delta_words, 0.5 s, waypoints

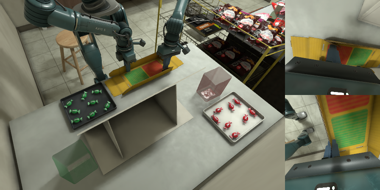R -69 638 630, 4 100 -7, 53 -8 -84, 1. L 123 623 631, -9 98 -16, -84 -16 -52, 0. Base. Camera 652, 1 81 59, 100 -1 0

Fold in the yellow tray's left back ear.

R right 1 down 7 tipaway 0 open 1 L right 11 up 41 away 20 tipaway 3 cw 12 tipright 3 open 41 B500500500
